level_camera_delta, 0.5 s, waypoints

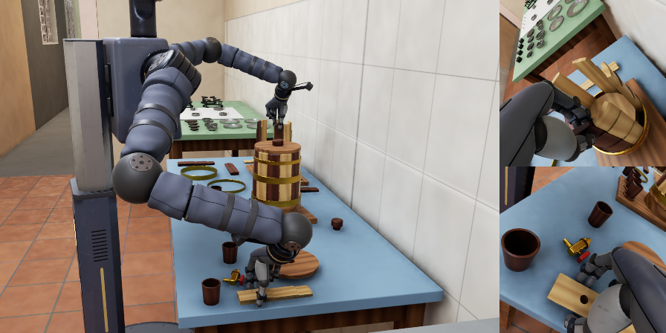R 23 542 882, -15 99 -4, -24 0 97, 47, tips 15 16 124, 24 78 125, 6 78 125, -10 40 66, -21 39 60. L 125 334 1799, -1 100 0, 27 0 -96, 5, tips 15 -37 125, 24 -56 126, 6 -58 125, -10 -43 56, -22 -42 51. Base. Camera 559, 0 27 96, 100 -2 0

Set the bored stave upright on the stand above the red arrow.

R500500500500500500499t500500500i501500500m500500501r500500500l500500500 L500508500500500500495t505478491i496513495m500509496r500501500l501500500 B500500500
